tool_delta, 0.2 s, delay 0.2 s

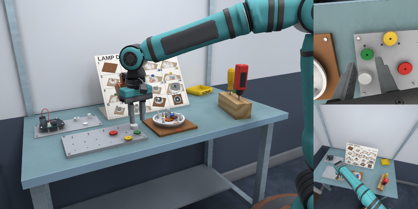R -80 338 851, -1 100 0, -82 -1 -58, 32. Base. Camera 410, -1 32 95, 100 3 0

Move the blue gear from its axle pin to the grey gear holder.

R475385474501500537500 B500500500
